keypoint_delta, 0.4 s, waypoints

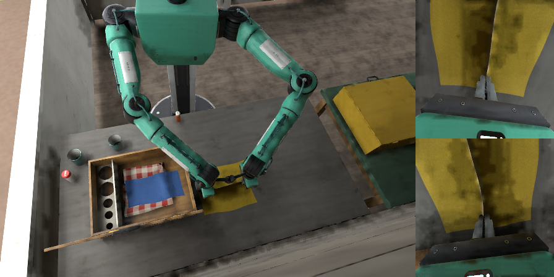R 48 1079 292, 0 100 0, 22 0 -98, 2. L 232 1079 335, 0 100 0, -22 0 98, 2. Base. Camera 1092, 5 89 46, 100 -6 0

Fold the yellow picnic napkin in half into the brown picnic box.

R500489499499499505501499496 L501489501498499504500499495 B500500500
